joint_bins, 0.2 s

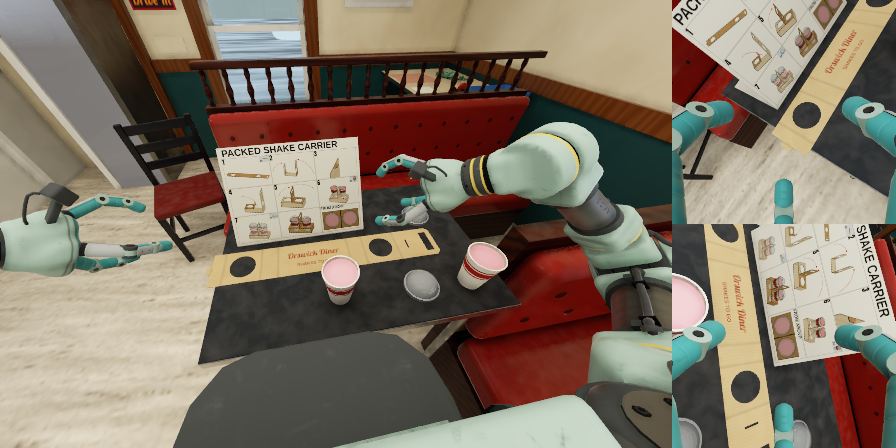R joints 54 59 -25 138 -128 92 -112, 452 -192 273, 58 54 -61, 79 -56 26, 96, tips 0 -60 147, 47 27 147, -47 27 147. L joints 29 56 11 134 -130 111 -111, 433 289 261, 61 -49 -63, -58 -81 8, 95, tips 0 60 147, 46 -27 147, -46 -27 147. Torso joints 348. Base. Camera 104 -14 565, 70 -12 -71, -17 -99 0

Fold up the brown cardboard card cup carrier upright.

137 119 110 128 108 144 144 150 128 132 128 128 128 128 128 128 128 126 125 124 119 124 133 144 139 128 124 128 124 130 128 132 130 128 128 128 128 128
